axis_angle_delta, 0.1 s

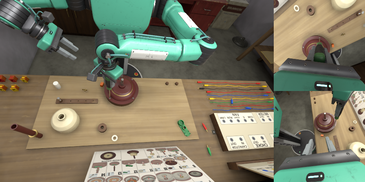R 412 -216 260, 0 67 -74, 100 1 1, 44. L 530 -59 209, 1 -1 -100, -65 -76 0, 29. Base. Camera 848 -26 694, -49 16 -86, 6 99 15

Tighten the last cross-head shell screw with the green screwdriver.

right position: 0.0 0.0 0.0
left position: 0.1 0.0 0.1; rotation: 0.06 0.06 1.00 1.0; gripper: 0.0
base: 0.0 0.0 0.0
